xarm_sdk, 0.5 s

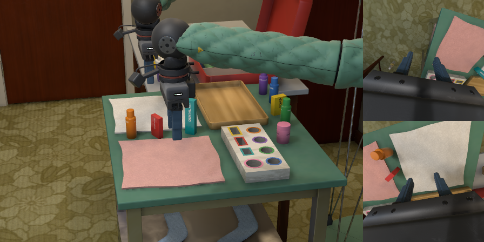R 831 -51 143, -1 0 -100, 0 -100 0, 50. L 836 455 211, -1 0 -100, 0 -100 0, 50. Camera 1027 1652 805, -15 -89 -43, -98 17 -1
right.set_servo_cartesian([830.9, -51.4, 143.2, 179.9, 0.4, -0.1])
right.set_gripper_position(386)
left.set_servo_cartesian([836.0, 455.1, 210.8, 179.8, 0.5, 0.0])
left.set_gripper_position(383)

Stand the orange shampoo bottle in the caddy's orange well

right.set_servo_cartesian([893.2, 44.9, 115.2, 180.0, -0.1, -0.1])
left.set_servo_cartesian([835.3, 454.6, 211.5, 180.1, 0.2, 0.0])
